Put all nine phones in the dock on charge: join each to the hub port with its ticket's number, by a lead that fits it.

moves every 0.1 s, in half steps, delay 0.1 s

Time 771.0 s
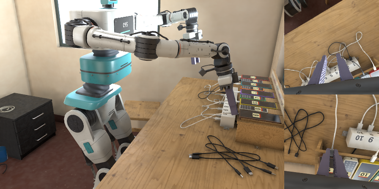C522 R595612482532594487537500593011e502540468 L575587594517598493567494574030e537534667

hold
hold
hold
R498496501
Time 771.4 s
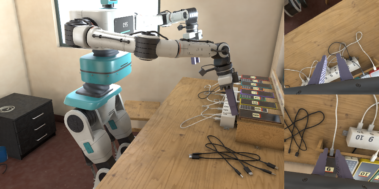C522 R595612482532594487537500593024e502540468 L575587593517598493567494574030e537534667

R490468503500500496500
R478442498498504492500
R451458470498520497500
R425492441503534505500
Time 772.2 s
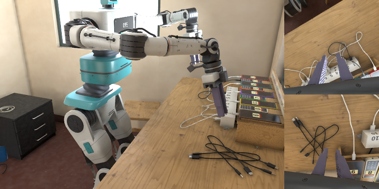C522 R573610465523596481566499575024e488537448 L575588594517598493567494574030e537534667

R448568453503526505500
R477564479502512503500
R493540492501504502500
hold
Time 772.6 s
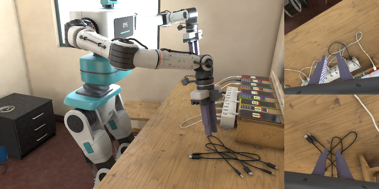C522 R564623456516597480578500563024e484543445 L575587594517598493567494574030e537534667

R500500500
hold
R501502502500500500489
R501518502
R498536501
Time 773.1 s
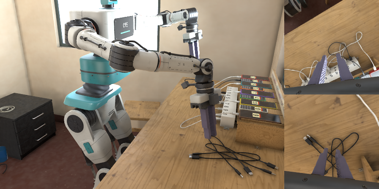C522 R564624456516597480578500563024e484544445 L575587594517598493567494574030e537534667

R500542500e501514506
R500542500e501512506
R500538500
R498532501
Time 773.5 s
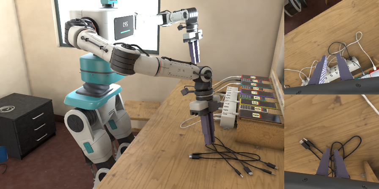C522 R563633456516597480578500563013e485548447 L575587593517598493567494574030e537534667

R501518502
hold
hold
hold
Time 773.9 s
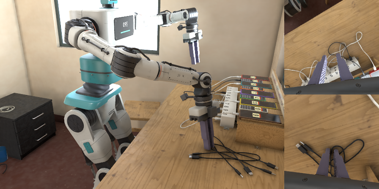C522 R564637457516597480578500563013e485549448 L575588594517598493567494574030e537534667

R499500498500500500487
hold
hold
hold
hold
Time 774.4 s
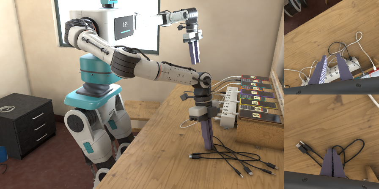C522 R564637456516597480578500563002e485549447 L575587594517598493567494574030e537534667

hold
R490496510500498500500
R471490526500496500500
R453488538500494500500
R446492542500492500500
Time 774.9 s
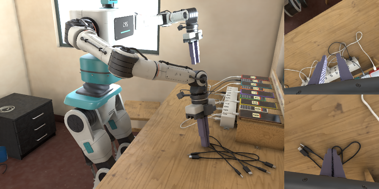C522 R558635461517597480576500565002e481548444 L575588594517598493567494574030e537534667

R443496546501492502500
R443498546501494502500e480494484
R443500546500494500500e483490486
R443500546500494500500
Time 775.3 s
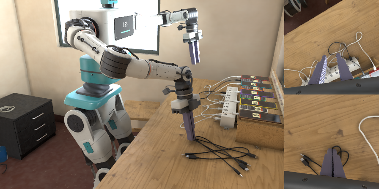C522 R545634471519596481572499569002e476547440 L575587594517598493567494574030e537534667

R445500545501494502500
R449502540501496502500
R464500530501496502500
R483500514
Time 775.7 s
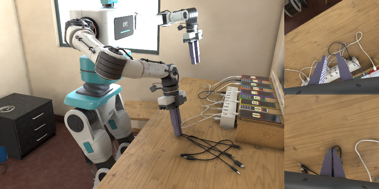C522 R535634480519597482570500572002e473548439 L575588594517598493567494574030e537534667

hold
hold
hold
hold
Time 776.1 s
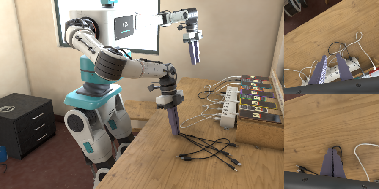C522 R534634480519597483569500572002e473548439 L575587594517598493567494574030e537534667

hold
R500500500500500500511 L500500500500500500494
hold
hold
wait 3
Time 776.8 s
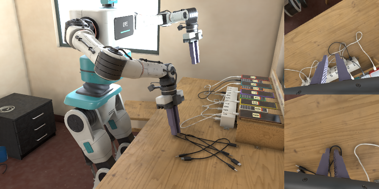C522 R534634480519597483569500572013e473548439 L575587594517598493567494574024e537534667

R500504500 L493502483
R500508500 L478508453499502498500
R502490499 L463516422496504497500
R501450497 L452520398494506497500
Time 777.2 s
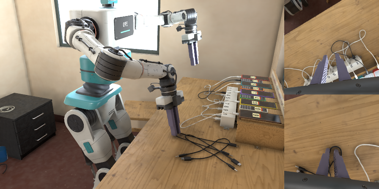C522 R534634480518597483569500572013e473548439 L571589584518598492568494573024e541535662

R519430478500486500500 L450520386493506495500
R547442446502462503500 L446520384494506497500e549508408
R573464418504446507500e486464487 L446522384494506497500
R583480407504436507500 L448520383494504497500
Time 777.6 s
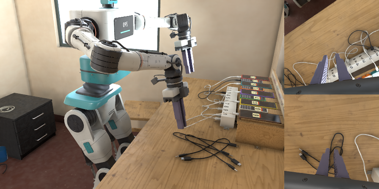C522 R544622469520597489550500586013e470540436 L560594559521597487571495571024e552537642

R585490406503434505500 L448520387494504497500
R581494408501436506500 L450522391494506497500
R574502419500444504500 L451520392491506496500
R553522443499458503500 L450520391491506496500
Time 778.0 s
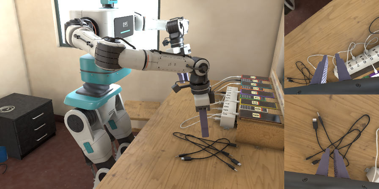C522 R561621450518598500507499600013e476540439 L549598534523596482573496568024e557541618

R530532467498474501500 L448520387492506498500e492514392
R513522486 L448522383492506498500e483508388
L450526383492506498500
R500502500 L459536386494504501500
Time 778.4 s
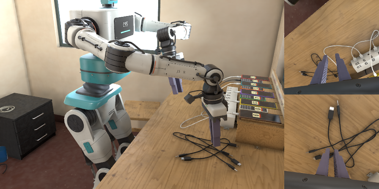C522 R565625445517599501495499600013e480543443 L537604509524594476576497565024e553544593

L472550389496504505500
L488570397
L501576408
L504566426
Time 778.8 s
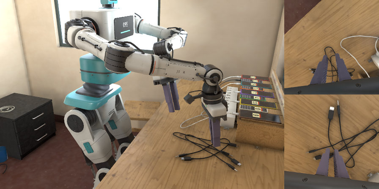C522 R565625445517598501495500600013e480543443 L533617486521594475577500564024e543551574

L507548450
L506524478
hold
L503500501
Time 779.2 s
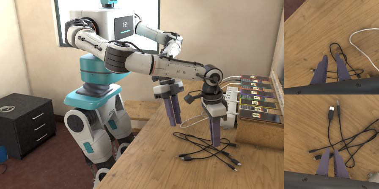C522 R565625445517598501495500600013e480543443 L534624480521594474577500564024e539554570

L503500501
R500506500500498500487 L502508499499500498489
R502522499 L503524494e494504494
R504536500 L504538491500500500500
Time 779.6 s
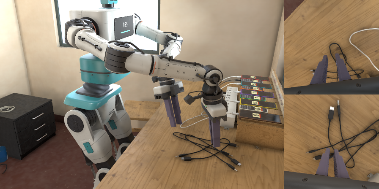C522 R566627445518598501494500600001e481545443 L534626479522594474577500564024e538555569

R503540498 L504540491
R503534501 L502538492
R501528502e507508508 L500536496
R502520499 L501528497
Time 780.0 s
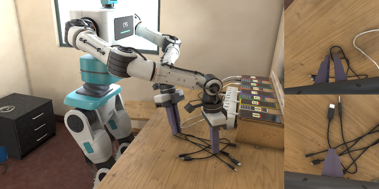C522 R566635445517598501494500600000e482548445 L535635478522594474577500564013e535559568

R502510499 L502516499
R498504501
hold
hold
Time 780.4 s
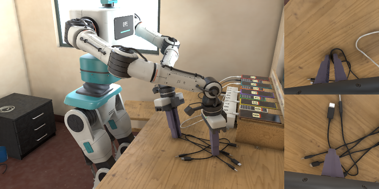C522 R566636445518598501494500600000e482548445 L535637477522594474577500564013e535560568

R500502500
hold
hold
hold
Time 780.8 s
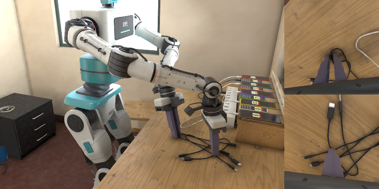C522 R566636445518598501494500600000e483548445 L535637477522594474577500564013e535560568

L501500502500500500487
hold
hold
hold
hold
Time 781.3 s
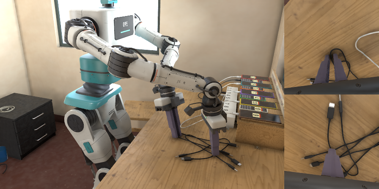C522 R566636445518598501494500600000e483548445 L535637478522594474577500564002e535560568

hold
L492496507
R500504500 L473488525
L456484543500504500500
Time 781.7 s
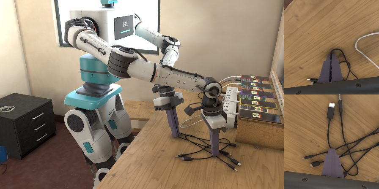C522 R566636445518598501494500600000e483548445 L532635480522594474577500564002e536560570

L446486558500510500500
L443490566501514502500e530498541
L442492569503516501500e529492539
L449492572503518501500
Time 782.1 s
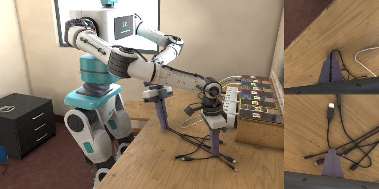C522 R566636445518598501494500600000e483549445 L520632494520594471583500556002e543559578

L459494578503522501500
L474496584503524501500
L491496586501526502500
L508496587501526502500
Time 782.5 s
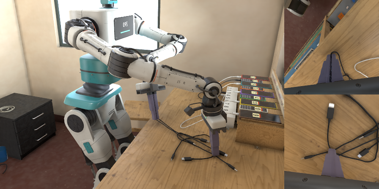C522 R566636445518598501494500600000e483549445 L514631511514594468591500541002e549558593

L521498587503526501500e531472592
L529500585503526501500e524466596
L533500583500526500500e517466603
L533500583500526500500
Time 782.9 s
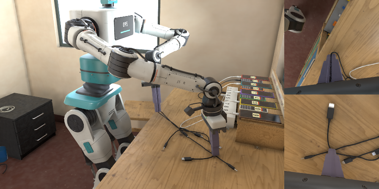C522 R566636445518598501494500600000e483549445 L520631530508594466598500522002e555552615

L533500583503524501500
L531498579503524501500
L528500574503522501500
L522500556503516501500
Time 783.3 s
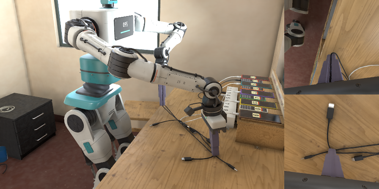C522 R566636445517598501494500600000e483549445 L526630547501594466600500504002e553545637

L512500525502508499500
L503500505
hold
hold
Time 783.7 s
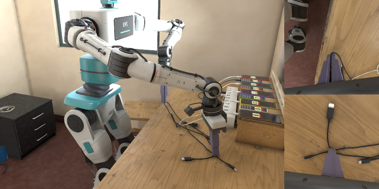C522 R566636445518598501494500600000e483549445 L528630551500594466600500500002e552544641

L502500499498500501500
hold
hold
hold
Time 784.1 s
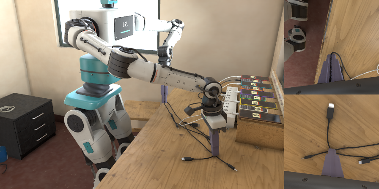C522 R566636445517598501494500600000e483549445 L528630551500594466600500500002e552544641

hold
L509506529500504500500
L521510557500506500500e477480561
L527510572500506500500e467476576
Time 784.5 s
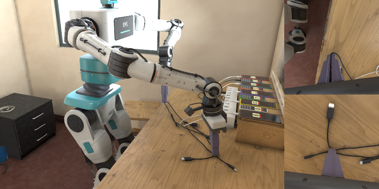C522 R566636445517598501494500600000e483549445 L530631557499594465600500498002e549542648

L531510575500506500500
L533510575502506499500
L537508573
L538506572503502501500
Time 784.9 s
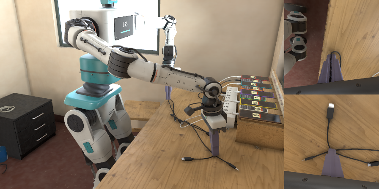C522 R566636445517598501494500600000e483549445 L537633573498594466600500494002e539538664

L541506573
L543504572500502500500
L543504572
L544504570
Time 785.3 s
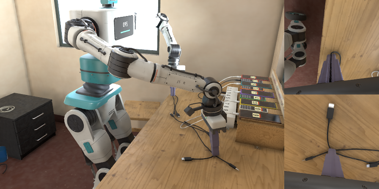C522 R566636445518598501494500600000e483549445 L546634589497594466600500493002e528536676

L544504570
L539504565
L533502555
L520502532
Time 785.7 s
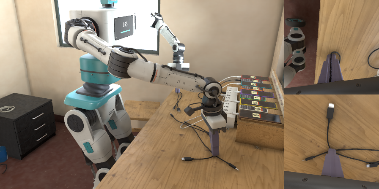C522 R566636445518598501494500600000e483549445 L554635603497594466600500493002e520536681

hold
hold
hold
hold
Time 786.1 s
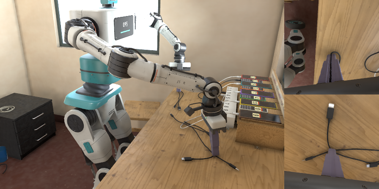C522 R566636445518598501494500600000e483549445 L555635604497594466600500493002e519536682

hold
hold
hold
R500504500500500500530 L500502500500500500528
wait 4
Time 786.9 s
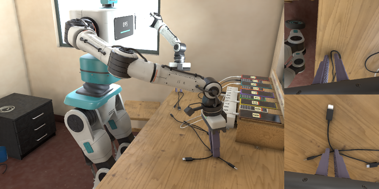C522 R566636445518598501494500600030e482549445 L555635604497594466600500493030e519536682

hold
R498486501 L501484502
R496458500 L501456506
R493424499 L498432497
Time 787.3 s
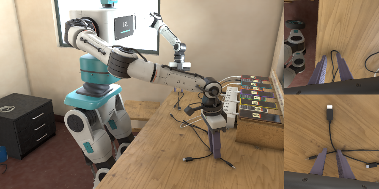C522 R566634445517598501494500600030e481547444 L555633605497594466600500493030e517536683

R490396499 L494418473
R481388499500502500500e474440474 L493430439
R464392502497502499500 L489460407e565486461
R438408505496502497500 L487484391
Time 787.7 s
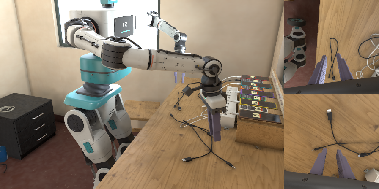C522 R562612445518598500495501600030e474535438 L554618596498594466600500493030e522533680

R415428509496504497500e456476474 L486494386e591484426
R400446510497506499500e410480463 L485496384498502501500e590484415
R391456511497506499500 L486494386
R387460511497506504500 L485500387
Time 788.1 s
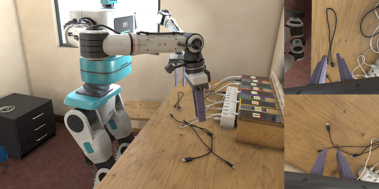C522 R544597447520598496499504600030e455529429 L551616571497594466600501492030e542530661

R388464513498508505500 L485508387
R401468512500506504500 L491524411
R421474510500504504500 L494542453499502498500e524516445
R451482507 L499542487e510512476
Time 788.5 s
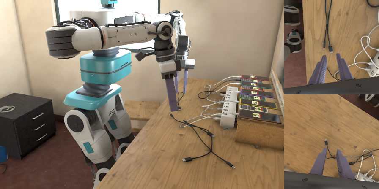C522 R521589449519598493503506600030e438528426 L549619550497594467600501492030e552532643

R479494503 L502522499e504506495
R496500500501502502500 Le499504503
hold
hold
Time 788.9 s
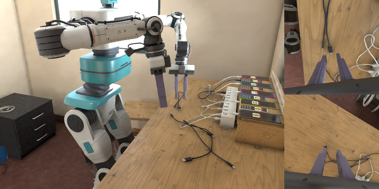C522 R517587450517598493505506600030e436528426 L549624549497594466600500491030e552533642

hold
hold
L501500502
hold
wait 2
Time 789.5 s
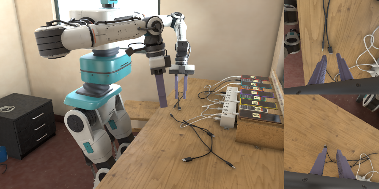C522 R517587450517598493505506600030e436528426 L549624549497594466600500491030e552533642

L498514497500498500494
L497528495500496500500
L496536493500494500500
L498534492
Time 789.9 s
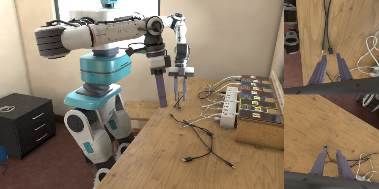C522 R517587450517598493505506600030e436528426 L548629548498594466600500494024e553536640

L499532494500496500500
L498532497
L499526503
L499518507
